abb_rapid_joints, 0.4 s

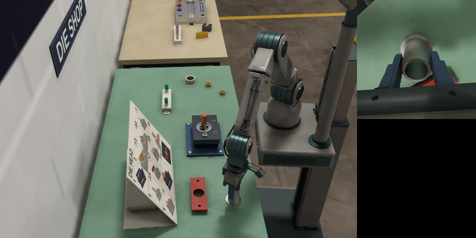R joints -57 33 9 102 -7 46 95, 283 466 89, 1 1 -100, 41 91 1, 40. Torso joints 538. Base. Camera 365 1414 1155, 9 -78 -62, -100 -9 -3
MoveAbsJ [-57.5,32.8,9.4,101.5,-7.4,45.8,95.0], vmax, fine, tool0;
g_MoveTo 39.7;
Set_torso [538.3];
Set_base [0.0,0.0,0.0];

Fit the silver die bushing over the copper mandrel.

MoveAbsJ [-48.1,20.7,9.5,112.6,-4.9,46.7,84.9], vmax, fine, tool0;
g_MoveTo 0.5;
